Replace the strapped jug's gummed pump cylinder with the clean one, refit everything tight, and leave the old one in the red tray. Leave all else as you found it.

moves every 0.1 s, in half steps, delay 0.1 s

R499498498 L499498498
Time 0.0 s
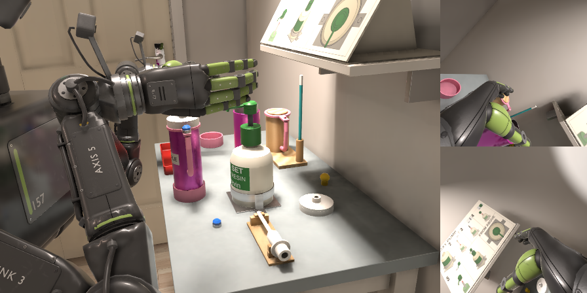C520 R499520400558494581581499442096t515488623i521606624m504606625r487607622l472604602e471576325 L488539514592501460461483410096t515512623i521394624m504394625r487393622l472396602e422610509

B497503504
B490511515
B481522530
B472532543
B465540552
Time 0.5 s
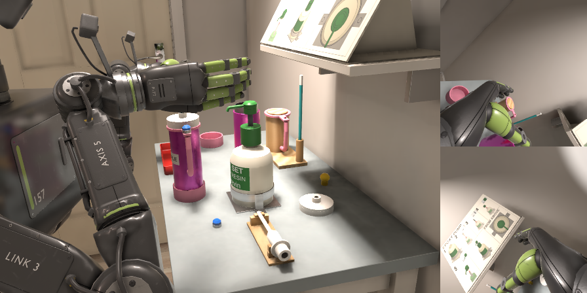C520 R493520416551494586586499449096t515488623i521606624m504606625r487607622l472604602e471576341 L474539529594501467468483407096t515512623i521394624m504394625r487393622l472396602e407610519

B460544559
B459544561
B461542559
R503500490 B465538552
B472531542
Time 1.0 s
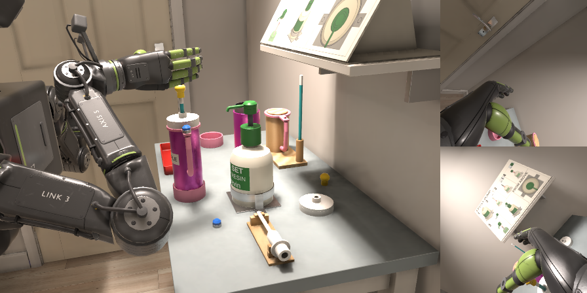C520 R471520459534494594594498466096t515488623i521606624m504606625r487607622l472604602e466576375 L430539565599501486487482402096t515512623i521394624m504394625r487393622l472396602e372610540

B481522530
B491511515
hold
hold
hold
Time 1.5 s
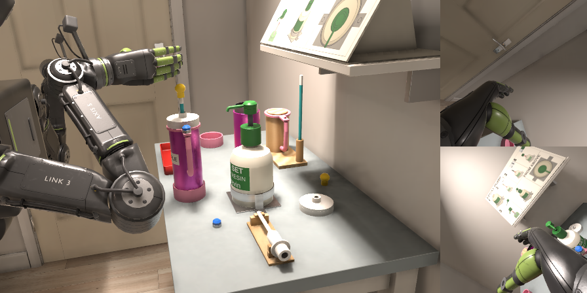C520 R462520471527494596596499473096t515488623i521606624m504606625r487607622l472604602e461576392 L413539575600501493494483402096t515512623i521394624m504394625r487393622l472396602e352610548

hold
hold
hold
hold
hold
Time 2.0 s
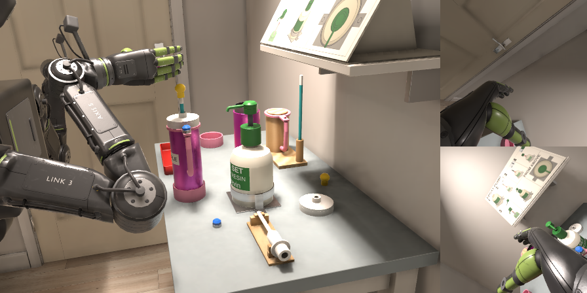C520 R461520472527494596596498473096t515488623i521606624m504606625r487607622l472604602e461576392 L412539576600501493494482402096t515512623i521394624m504394625r487393622l472396602e352610548

Lm500503500
Li498500500m500520498r500513502l500503502
Li496500500m500547483r501546492l502524507
Li495500500m502556459r502561468l506556494
Lm502539454r502550450l507561465
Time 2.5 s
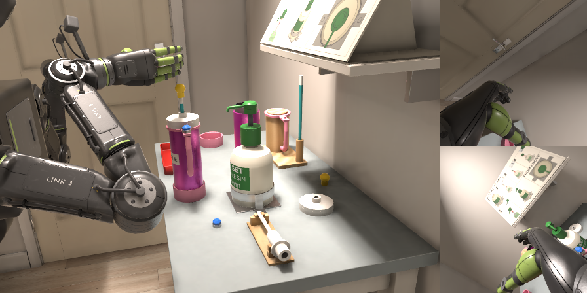C520 R461520472527494596596498473096t515488623i521606624m504606625r487607622l472604602e461576392 L412539575600501493494483402085t515512623i518395624m504430616r488425620l473411608e352610548

Li498500500m502515467r501520456l504538454
Lr501504475l501510464
Ll500500488
Ll501500498
Rm500497500 Lr500500498l501500498
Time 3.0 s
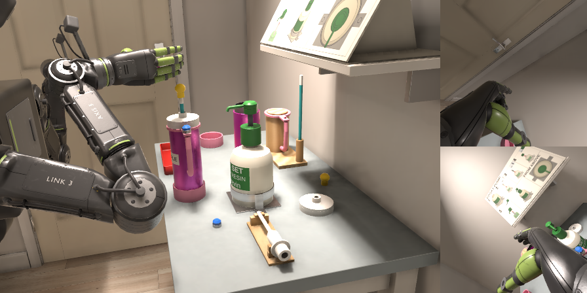C520 R461520472527494596596498473096t515488623i521606624m504606625r487607622l472604602e461576392 L412539575600501493494483402072t515512623i516395624m506456575r490460567l478462562e352610548

Ri498500500m500480498r500487501l500497502 Lr500500499l500499497
Ri496500500m501453483r500460494l502476507
Ri495500500m502444459r502439468l506444494 Ll500499499
Rm502461454r503449451l507439465
Ri498500500m501485467r502476453l504462454
Rr501495474l501490464
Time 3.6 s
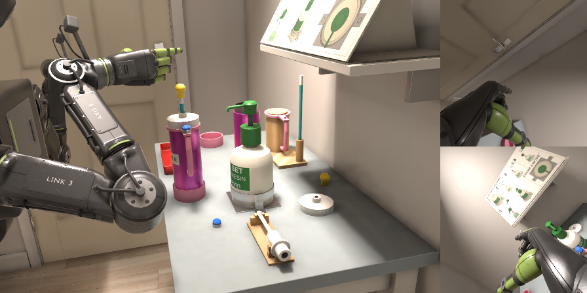C520 R461520472527494596596499473073t515488623i516605624m505546588r489545593l477548596e461576392 L413539575600501493494483402072t515512623i516394624m506456575r490460566l478461560e352610548

Rm500499496l500501488
Rt500502501i500498501l501501495 Lt500498501i500502501
R506500493498502501500t500512501i500489501r500500499 L506498498500502500500t500488501i500511501
R512502487496504501500 L516500496501504502500i500512501
R533510468490508502500t500513501i500486501 L543502490503510503500t500487501i500513500
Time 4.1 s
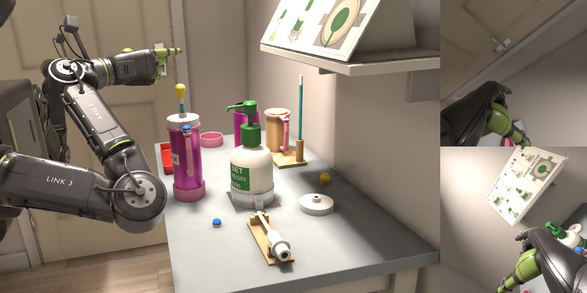C520 R462520472527495596596499473067t515490624i516601625m506543574r490540567l479539561e461576392 L413539575600501493493482402067t515510624i516399625m506456575r490460566l478461560e352610548

R558518445481514505500i499494500 L573504483505516502500i499505500
R577524427475520508500t500506499i500494500e500488423 L600504476506522504500t500495498i500505500
R585526420471522507500t500499500i500498500e495484416 L613506476507524506500t500497500i500510500m500500499r500500499
R588528417469522508500t500511500i501486500m500500498r500501498l500500498e490486418 L618508473507526506500t500502500i500502500r500499500
R589530419469522510500t500501500i500499500m501500500r500501500l500500499e486488426 L618510473508526505500t500499500r500499500
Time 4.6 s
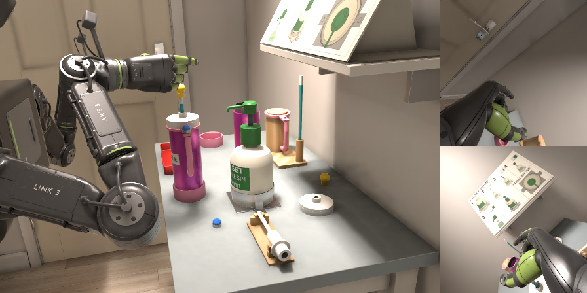C520 R478526457540513591592497460046t515505625i515588625m506543574r490540566l479539560e461574376 L433541571597505477478486403045t515495624i515414625m506456574r490460566l478461560e355607552

R590538427471516509500t500513499i500487499m500500499r500500499l500500499e480496426 L618510473508526505500r500500501
R589548436472504511500t500498500i499506500m500500501r500500501l500500501 L618508473507526506500m500500501
R592562445473494513500 L614506469507526506500r500501500
R593570453473484515500t500494500 L604502460507522508500
R593576458476480516500 L585496437509514512500
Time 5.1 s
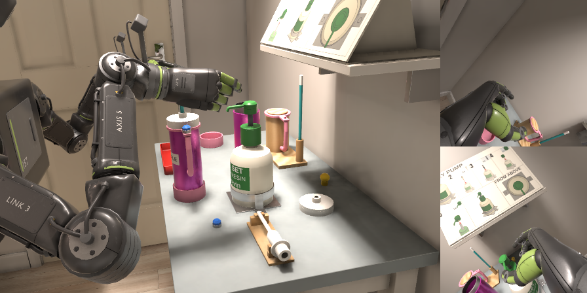C520 R504541438543543579589493455040t515509625i515585626m506543574r490540566l478539560e453575354 L467544561587513453454491412044t515494624i515413625m506456575r490460566l478461560e368594563

R591576458476478516500 L560488412511504517500
R586572462478478515500 L541482394512496519500
R579564465480480514500 L531478385514494520500
R559548475483486511500 L529476381513494523500
R532528488489492504500 L529476381513492523500
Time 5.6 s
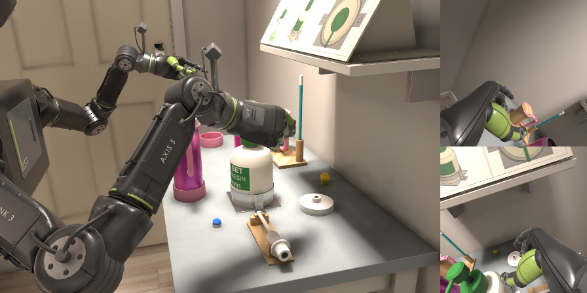C520 R527561428520564574597500474042t515507625i515586626m506543574r490540566l478539560e451574351 L481541536583533454454492412044t515494624i515413625m506456575r490460566l478461560e393580564

R511510496 L528476378515492522500
L528476378515494522500
R497498499500500500500 L528478380513494523500e610414430
R498498501 L528480380513494523500e584384440
Re501500502 L528478384512494521500e566372438
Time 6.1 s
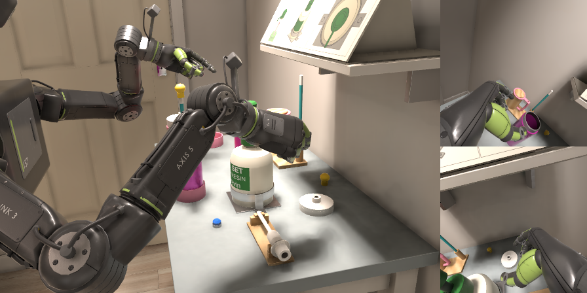C520 R530564427517567572597500477042t515507625i515586626m506543574r490540566l478539560e452574351 L489537507577552463461494408044t515494624i515413625m506456575r490460566l478461560e421566549

L530478383512492521500e552360429
Re501496497 L529480386511492524500e540366414
L528476384511494522500e531376396
L528480390512494519500e519392390
L528486401511494517500e507408390
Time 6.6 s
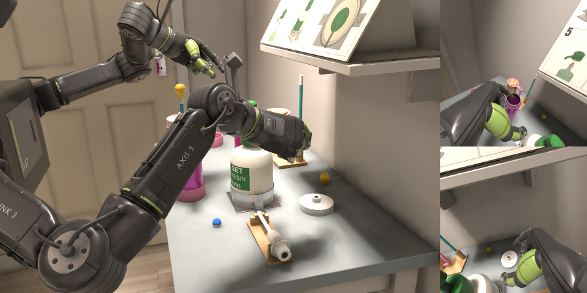C520 R530564426517567572597500477042t515507625i515586626m506543574r490540566l478539560e452573351 L496533476566571476468497405044t515494624i515413625m506456575r490460566l478461560e434531528

L528502429507498512500e501440414
L530522456503500507500e501474446
L533536481e503494469
L532540490e505506481
L523532493
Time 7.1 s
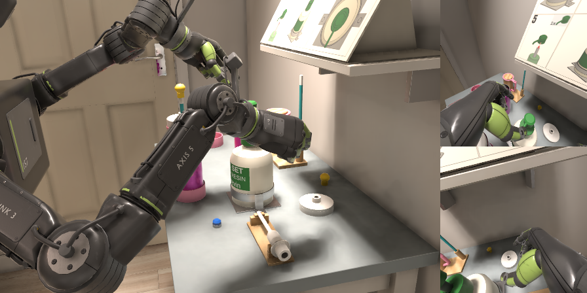C520 R530564426517567572597500477042t515507625i515586626m506543574r490540566l478539560e452573351 L505537459559579483471501404044t515494624i515413625m506456575r490460566l478461560e435517508

L511518496
hold
L499500503
hold
hold
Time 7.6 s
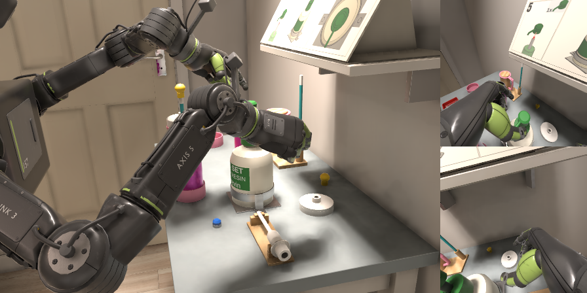C520 R530564426517567572597500477042t515507625i515586626m506543574r490540566l478539560e452574351 L508542457559579482471500404044t515494624i515413625m506456575r490460566l478461560e436519507

hold
hold
R496496501
R497494503 L494496502
R497494503
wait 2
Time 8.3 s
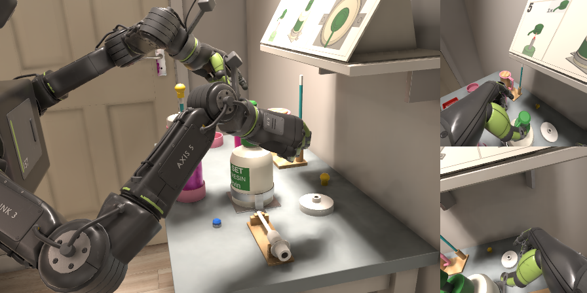C520 R530564427517567572597500477042t515507625i515586626m506543574r490540566l478539560e452573351 L508542457559579482471500404044t515494624i515413625m506456575r490460566l478461560e436519507

L502504499t500498500i500503500
L505512496t500495500i500506500
L510522492
L512526491t500496500i500505500
L511526489t500496500i500505500
L510520492i500505500
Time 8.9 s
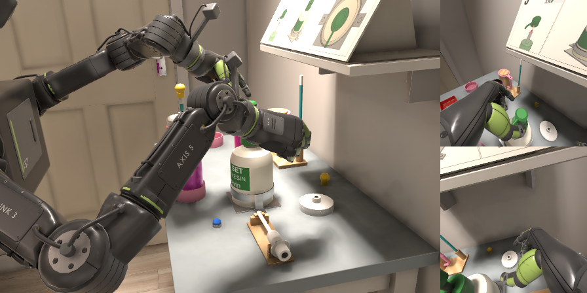C520 R530564427517567572597500477042t515507625i515586626m506543574r490540566l478539560e452573351 L511546456559579482471500404037t515489624i515419625m506456575r490460566l478461560e437522505

L507514495t500497500i500505500
L503508497t500496500i500505500
Lt500496500i500505500
Lt500496500i500505500
Lt500496500i500505500
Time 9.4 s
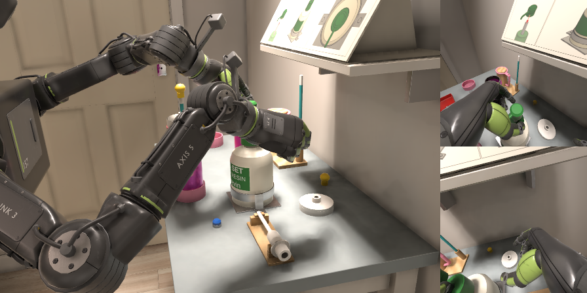C520 R530564427517567572597500477042t515507625i515586626m506543574r490540566l478539560e452573351 L513550454559579482471500404028t515484624i515426625m506456575r490460566l478461560e438524503

Lt500496500i500505500
Lt500496500i500505500
Lt500496500i500505500
Lt500496500i500505500
Lt500495500i500505500
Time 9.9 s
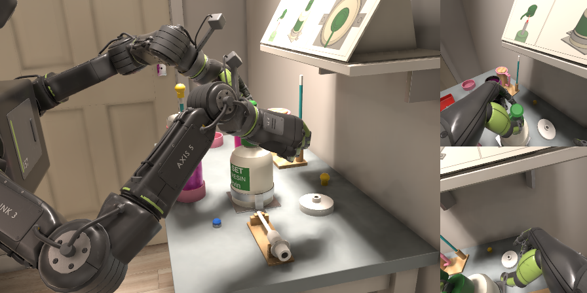C520 R530564427517567572597500477042t515507625i515586626m506543574r490540566l478539560e452573351 L513550454559579482471500404018t515478624i515434626m506456575r490460566l478461560e438524503

L498496501t500499500i499500500
L498492501t501488497i502513496m500500498r500500499l501500499
L498482501t502476493i504525491m500500497r500500497l501500497
L497470503t503467488i506533485m500500497
L496458501m500500497r500500497l501500497e493476492
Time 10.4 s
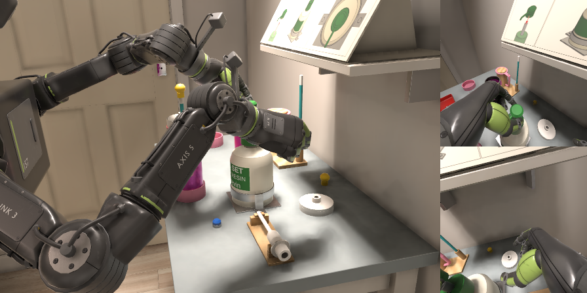C520 R530564427517567572597500477042t515507625i515586626m506543574r490540566l478539560e452573351 L513549454558579482471500404014t514475624i515436625m506456573r490460564l479461558e438523502

R494496502 L494456502t506466487i507533484m500500497r500500497l501500498e488468492
R488496507501502502500 L495472504m500500497r500500497l500500498e489474494
R476496516501506504500 L495486510m500500497r500500497l500500498e491482504
R448488533502514506500 L487496533e493492533
R425484550504522509500 L476506561497500499500m500500497r500499497l500499498e491500566
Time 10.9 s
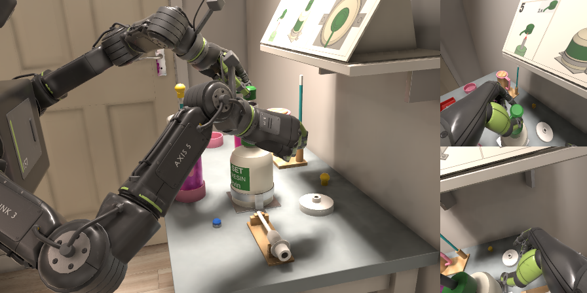C520 R528564428518567572597502475042t515507625i515586626m506543574r490540566l478539560e452573351 L513542454559579482471500404014t515475624i515436625m506456569r490460560l479461555e436517502

R422482560503526507500 L466514590e483506595
R434482562501530504500 L461516609497498499500m500500497l500499498e472510610
R455482562497536497500 L459518617497498499500e462514613
R474484561491540493500 L459518617497500499500m500500497r500499499l500499499e453518612
R489492556491532493500 L459518615499500498500e445522607
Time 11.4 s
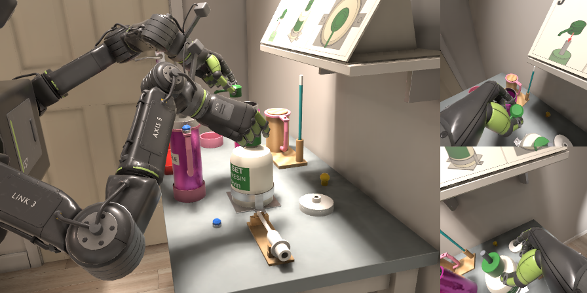C520 R511560444537566565585505448043t515507625i515586626m506543574r490540566l478539560e460571368 L504546481561577481472499404014t516475624i515436625m507456564r490460558l478459552e427520533

R500504545496520495500 L458522613499500498500e439526598
R510518532499510496500 L465538597m500499500r499499499l500499499
R515522522 L477556580
R514518514 L491584555501500502500
R507510506 L499604537501500504500
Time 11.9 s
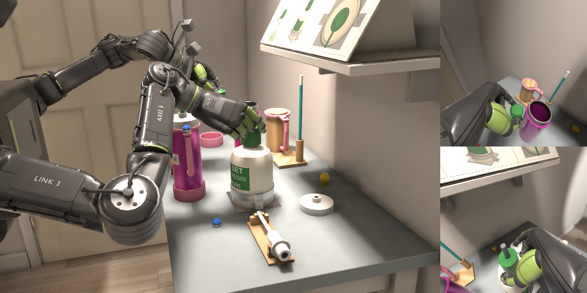C520 R513562453547567557577500436043t515507625i515586626m506543574r490540566l478539560e462571377 L496554506562576480471499404014t516475624i515436625m507455563r490458556l478458551e415527552

R501502502 L504616526503500503500
L505616524503500503500
L506610521503500503500
L505598519e500544506
R499498498 L501578515501500502500e501528502
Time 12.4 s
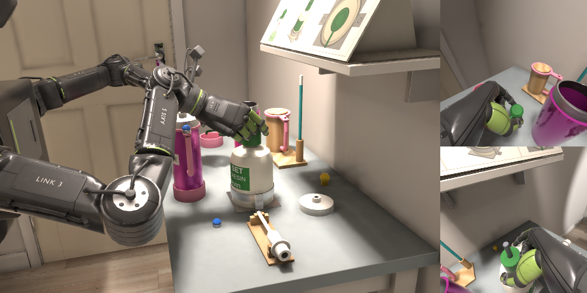C520 R514564454547567558577500437043t515507625i515586626m506543574r490540566l478539560e462571378 L498587515560578482471500404014t516475624i515436625m507455563r490458556l478458551e414545558

L500558506
L498548501
L497540499
L497530499
L499516498
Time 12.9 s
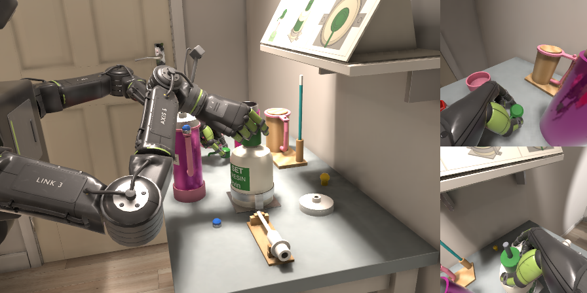C520 R514564454547567558577500437043t515507625i515586626m506543574r490540566l478539560e462571378 L498602516559579482471499404014t516475624i515436625m507455563r490458556l478458551e414551557

L499504498
hold
hold
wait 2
R499498496 L499496496
hold
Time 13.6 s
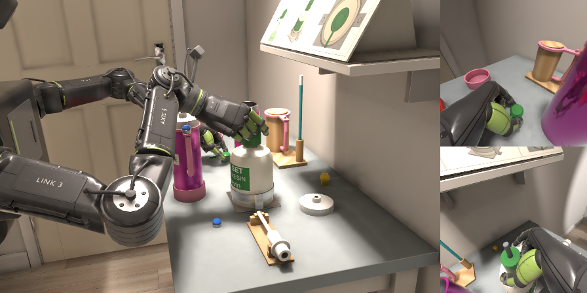C520 R514564454547567558577500437043t515507625i515586626m506543574r490540566l478539560e462571378 L498604516559579482472499404014t516475624i515436625m507455563r490458556l478458551e414552557

hold
L499498498
hold
Lt502466487r500499500
L499500498
L499502498
L497504499
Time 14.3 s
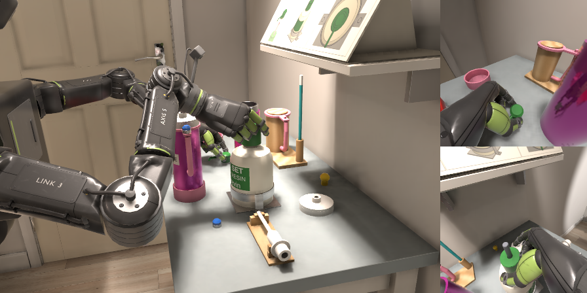C520 R514564454547567558577500437043t515507625i515586626m506543574r490540566l478539560e462571378 L498604516559579482472499404014t515475624i515436625m507455563r490458556l478458551e415552557

L497506499
L497506499
L499506498
L499498498
hold
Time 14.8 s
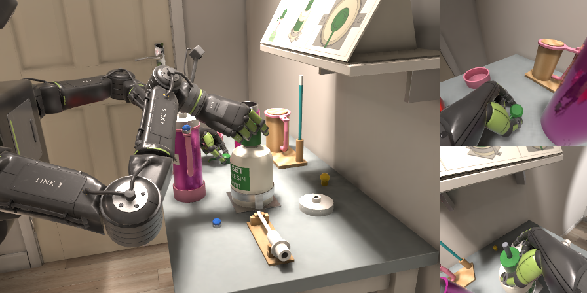C520 R514564454547567558577500437043t515507625i515586626m506543574r490540566l478539560e462571378 L498605516559578482472499404014t515474624i515436625m507455563r490457556l478458551e415553557

hold
hold
hold
hold
R497500499t499509500i500492500 Lt502479494i504521493
R496500500t500511500i500489500 L497498499501498502500t500496499i500504499
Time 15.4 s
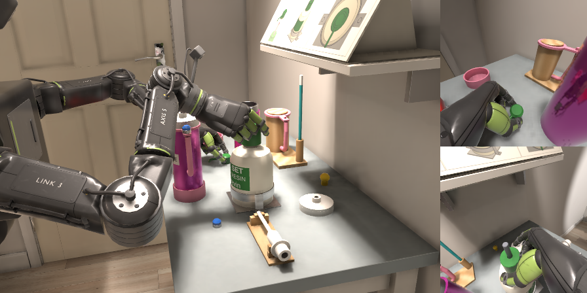C520 R514564454547567558577500437042t515507625i515586626m506543574r490540566l478539560e462571378 L498605516559579482472499404014t515475624i515436625m507455563r490457556l478458551e415553557

R496500500t500510500i500489500 Lt500502500i500498500
Rt500509500i500488500 L500498500500502500500t499504500i499497500
Rt500503499i501493499 Lt500507500i500492500m500501502r500501501l500501501
Rt502518496i503479495m500500498r500500498l501501498 L497496499500498500500t500514499i500484499m500499504r500501504
Rt503532490i505466488m500500497r500500497 L497492499t500509500i500487500m500500506l501502505
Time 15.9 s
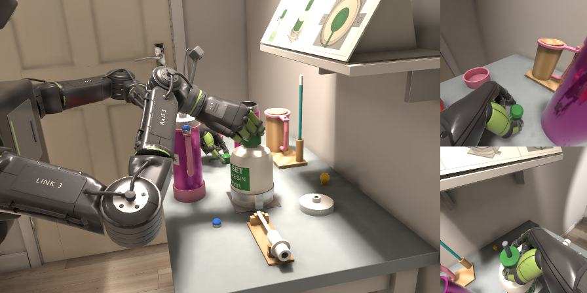C520 R514564454547567557577500436028t515516625i515575626m506543574r490540566l478539560e462572378 L498605516558579482471499404023t514481624i515429626m507455564r490458557l478458551e415553557

Rt503537488i505463485m500500497l501500497 L496484500i500493500m500500506r500501507l501501503
Rt503540486i506461484m500500497r500500497l501500497 L488468502t500499500m500501505l501501506
Rm500500497r500500497 L482454503m500501504r500501505
R498496501500498500500i505461484m500500497r500500497l500500498 L482448503m500501504r500500502l500501504
R497498499500494500500m500500497r500500497l500500498 L485448501r500500501e487472510
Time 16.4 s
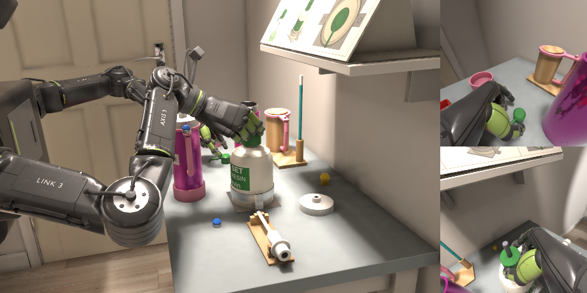C520 R514564454547567558577500437025t515518624i514574625m506543569r490540561l479540555e462572378 L495597517559579482472499404034t515487624i515419626m507456573r490460565l479461558e412549559

R499498496500484500500 L492442497501504497500r500500501
R500498496500470500500m500500497r500501497l500501498 L501432491502510493500
R507500495501440502500 L509410484501514491500
R509500496501410502500m500500497l500501498e476504415 L513394478501518491500e492458501
R509500496503404501500 L515396477501518491500e491454499
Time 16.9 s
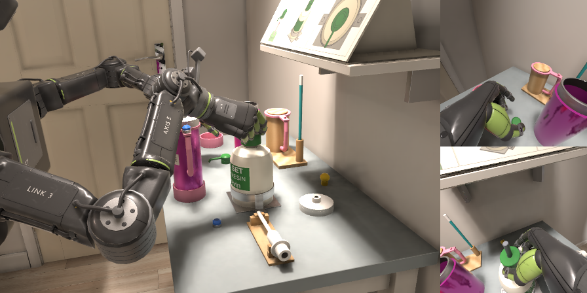C520 R515564454526568569594500465025t517518624i514574625m506544565r490541557l479540553e460573370 L496579514561576478465501406034t514487624i515419626m507456574r490460566l478461559e410543560

R510498498503410501500m500501498r499501499l500501499 L514408480501516491500
R511498500503416501500 L512420480501514491500
R509496501503420501500 L514430469500514494500
R510496503502422499500t502539486m500501500r500501499 L516438459498514494500
R507496502502432499500 L520448445496516495500
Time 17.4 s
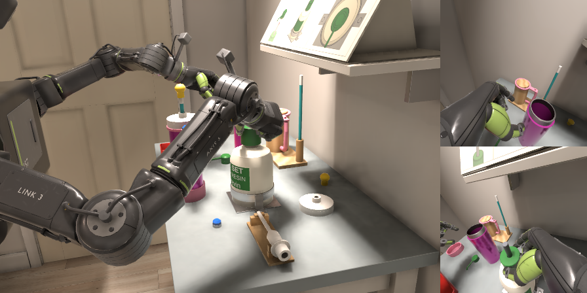C520 R515564454468567567590501543026t515518624i515574625m506545563r490542557l478542551e459571364 L500557507562572470452505412034t514487624i515419626m507456574r490460566l478461559e409534559

R503496501502450499500 L527454421494518496500e536478465
R500496500501470497500 L533462402492520497500e546478452
R499496498499486498500 L533468397492520497500e547484450
L526474417494516496500e539494457
L514484447495510498500e523496472
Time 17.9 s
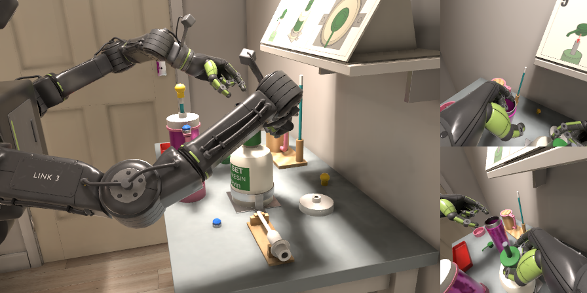C520 R516564454448567553572500570026t515518624i514574625m506545563r490543556l478542551e463564378 L507547484558568455438501422034t514487624i515419626m507456574r490460566l478461559e419529549

L505492474
L501494491
hold
hold
R499496496500502500500t503534490i506465488
R497496497500506500500t501515497i502485497
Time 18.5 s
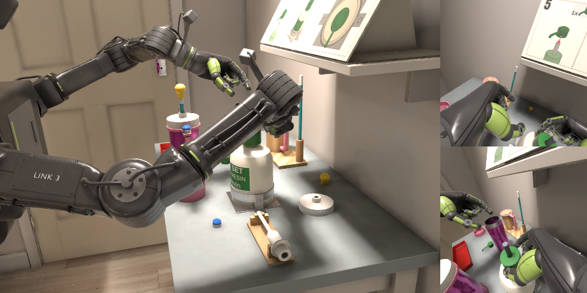C520 R516564454448567553572500570026t515518624i514574625m506545563r490543556l478542551e463564378 L509545479557567452436500424034t514487624i515419626m507456574r490460566l478461559e422528544

R496498495500516500500t500499500i500501500
R495498493500528500500t500497500i500503500
R493498494498548501500t500495500i500504500
R489500494498566501500t501492500i501507500m500499504r500500503l500499501
R486500497500576500500t501495500m500498507r500499504l501498505e474538450
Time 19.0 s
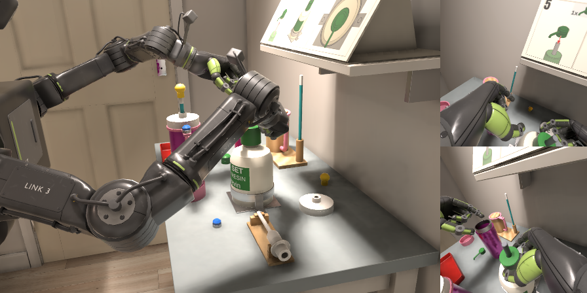C520 R516564454465567565588501547032t514514624i514578625m506545563r490543556l478542551e461568369 L509545479557567452435500424034t514487624i515419626m507456574r490460566l478461559e422528544

R485500499500580500500t501498500i501502500m500498507r500498507l500499504e482532475
R485498501500582500500t500501500m500500506l500499503e495516498
R486500503500588500500m500500505r500501503l500500502
R486498508500598500500t500501500r500500502
R488494507500590500500t500501500m500500502r500500502l501500502e527478582
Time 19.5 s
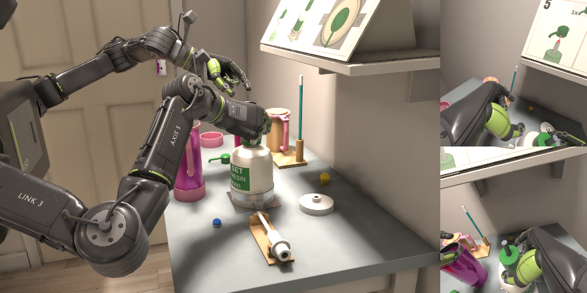C520 R514565454520567571596500472036t515511624i515582625m506543573r490541563l478540556e458574364 L509545479557567452436500424034t514487624i515419626m507456574r490460566l478461559e422528544

R491494505499564498500e521476565
R494496502497536499500r500500502l500500502
R497500499498514501500r500499501
Rl500500501
hold
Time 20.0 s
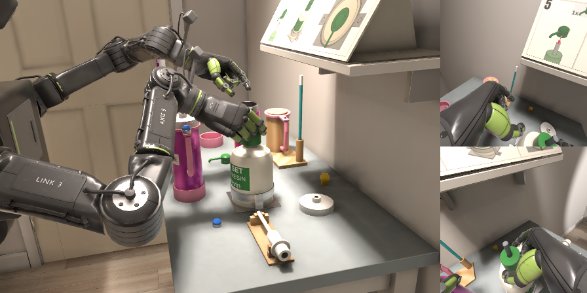C520 R514564454548566558577500436035t515512624i515581625m506543574r490540566l478540559e462571377 L509545479557567452436500424034t514487624i515419626m507456574r490460566l478461559e422528544

Rl501499501
Rt500510500i500489500
R498498501500498500500t501508500i501492500m500500499l501500500
R500498500500490500500t500502500i500497500m500500501
R501498497500482500500t501507499i501491498m500500499
R503498497501460502500t502523495i503476494m500500497r500500498l500500498
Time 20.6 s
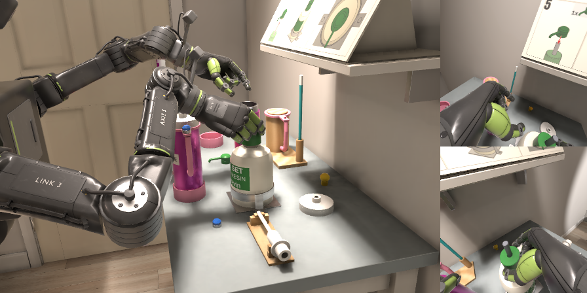C520 R514564454546567559579500439028t515516625i515576626m506543574r490540566l479539559e462571376 L509545479557567452436500424034t514487624i515419626m507456574r490460566l478461559e422528544

R507500497499426503500t503537488i505464487r500500497l500500497
R509500496501406502500t503538487i505463486m500500497r500500497e476504421
R509498496503408501500t503538487i503462485m500500497r500500497l501500497e484496446
R511496500504414499500m500500497r500500497
R511496500502420499500m500500497r500500497l501501498
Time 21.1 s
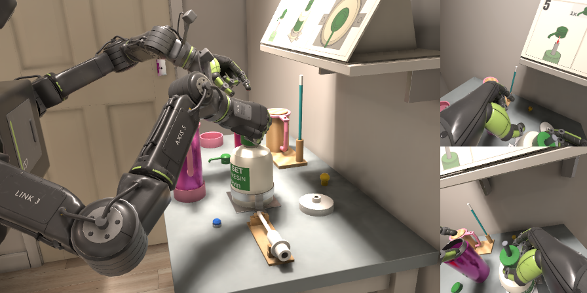C520 R515564454501568574600501498025t516519624i517574625m506544570r490540563l479539556e458572362 L509545479557567453436501424034t514487624i515419626m507456574r490460566l478461559e422528544

R510496503502424499500t504537488i505463487m500500497r500500497l500500498
R510498503502426499500t504534489i505466488m500500497l500500498
R506498504502438499500t503531491i504470491m500500497r500501497l500500498
R501496504500456500500t502528492i502474492m500500497l500501498
R497492503499474498500t500527493i499474492m500501498
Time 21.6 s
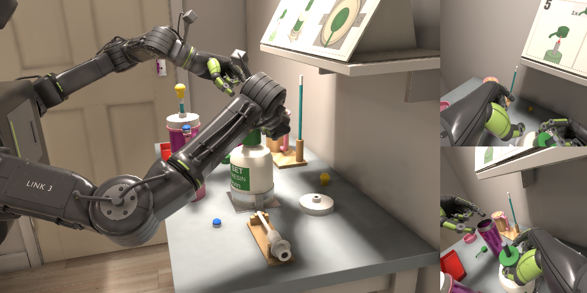C520 R516565454454566559579500561026t517518625i519573625m506544565r490540558l479540553e462567373 L509545479557567453436500424034t514487624i515419626m507456574r490460566l478461559e422528544

R497496499t501526493i503476493r500501499l500501499
Rt502524494i503477494m500501499l500501499
Ri503478494r499502499
Rt502525494i504477494
Rt501512498i502489498r500501500
